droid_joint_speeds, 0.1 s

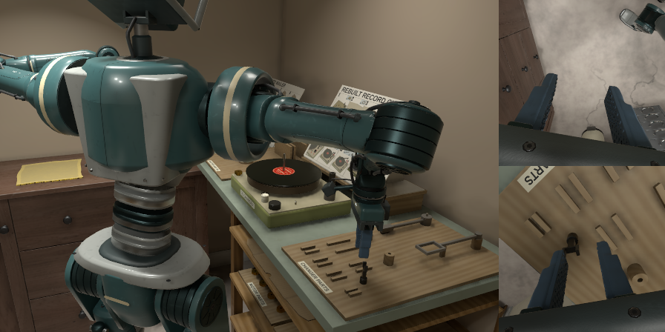R joints 77 121 -106 135 -105 66 -93, 177 -446 93, 0 0 -100, 94 33 0, 32. L joints 128 85 -116 132 -79 96 -20, 309 330 251, 0 0 -100, -92 -39 0, 50. Torso joints 494. Base. Camera -667 -520 583, 87 36 -35, 39 -92 1

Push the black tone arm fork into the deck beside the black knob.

[-0.02, 0.10, 0.07, -0.02, 0.12, 0.02, -0.12, 0.71, 0.03, -0.02, 0.03, -0.02, 0.05, 0.04, 0.00, 0.54, -0.020, 0.000, 0.000, 0.00]
